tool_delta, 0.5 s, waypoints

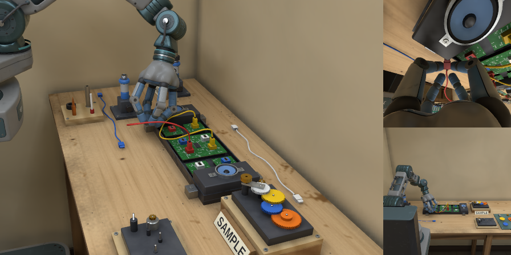R -99 521 1089, -20 88 -44, 39 -34 -85, 20, tips 0 -21 157, 21 0 157, 0 18 155, -19 0 155. Base. Camera 1359, 1 45 90, 100 -3 0

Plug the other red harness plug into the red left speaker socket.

R502498498511511500497t500502499i496500498m500500500r500500500
